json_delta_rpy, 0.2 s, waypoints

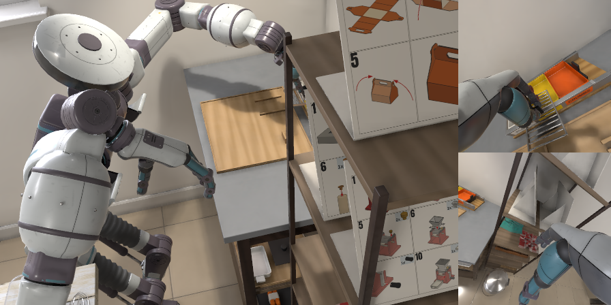R 383 -341 1305, 0 0 -100, 100 0 0, 119, tips 21 -14 152, 30 130 154, 6 130 155. L 703 440 989, -1 1 -100, -97 -24 0, 1, tips 21 -46 152, 33 -67 155, 7 -68 154. Base. Camera 613 -1042 2038, -11 73 -67, 99 5 -10

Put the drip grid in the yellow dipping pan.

{"right": {"position": {"x": -0.6, "y": -0.2, "z": 0.0}, "rotation": {"roll": 0.1, "pitch": 0.0, "yaw": 0.0}, "thumb": {"thumb_x": 0.0, "thumb_y": 0.1, "thumb_z": 0.0}, "index": {"index_x": 0.0, "index_y": -0.1, "index_z": 0.0}}, "left": {"position": {"x": 51.9, "y": 5.6, "z": -0.3}, "rotation": {"roll": 0.1, "pitch": -0.5, "yaw": 0.1}, "grip": 0.00, "thumb": {"thumb_x": 5.7, "thumb_y": -35.2, "thumb_z": -16.4}, "index": {"index_x": -4.0, "index_y": 18.9, "index_z": -8.2}, "middle": {"middle_x": 0.2, "middle_y": 15.5, "middle_z": -8.0}}}
